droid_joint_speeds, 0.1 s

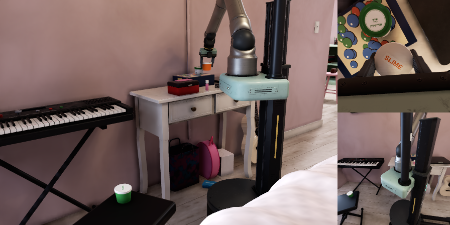R joints 93 40 11 96 -15 25 12, 88 -624 907, 3 -34 -94, -100 -8 0, 67. Torso joints 532. Base. Camera 523 1458 1132, -7 -96 -26, -100 8 -3

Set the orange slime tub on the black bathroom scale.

[0.19, 0.19, -0.18, -0.29, 0.08, 0.00, -0.02, 0.56, 0.000, 0.000, 0.000, 0.00]
